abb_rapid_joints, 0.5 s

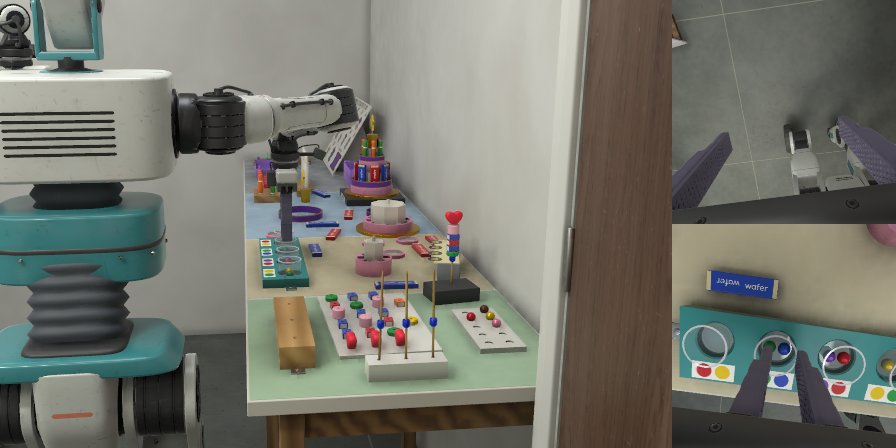R joints 91 50 -106 72 -84 76 -69, 541 -385 66, -1 0 -100, -100 1 1, 28. L joints 120 42 -95 105 -65 99 -115, 406 172 312, 0 0 -100, 0 -100 0, 128. Torso joints 373. Base. Camera -1308 -262 556, 96 -13 -24, -13 -99 0
T_ROB_R: MoveAbsJ [91.3,50.4,-106.2,71.7,-84.4,76.2,-68.8], vmax, fine, tool0;
T_ROB_R: g_MoveTo 27.8;
T_ROB_L: MoveAbsJ [119.6,41.5,-94.7,105.3,-64.5,98.5,-115.0], vmax, fine, tool0;
T_ROB_L: g_MoveTo 128.0;
Set_torso [372.8];
Set_base [0.0,0.0,0.0];

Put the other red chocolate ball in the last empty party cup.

T_ROB_R: MoveAbsJ [94.0,55.0,-105.9,77.0,-84.9,78.6,-68.1], vmax, fine, tool0;
T_ROB_L: MoveAbsJ [119.7,41.5,-94.7,105.4,-64.5,98.5,-115.0], vmax, fine, tool0;
Set_base [0.2,0.0,0.0];
